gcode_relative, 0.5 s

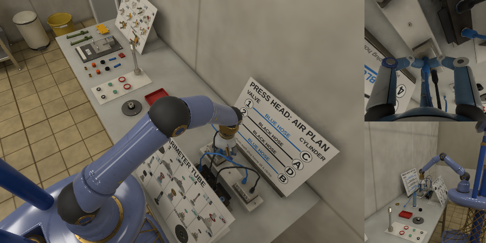R 585 -30 94, 0 1 -100, -45 89 1, 10, tips 0 -12 132, 12 7 132, -11 6 132. Base. Camera 160 -317 982, 35 47 -81, 80 -60 0

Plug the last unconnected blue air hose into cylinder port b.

G91 G1 X0.2 Y0.1 Z-5.4 A0.0 B0.0 C0.0 S0.0
M100 (thumb) 0.0 2.1 -1.7
M100 (index) -2.7 -1.5 -2.7
M100 (middle) 2.1 -0.6 -2.0
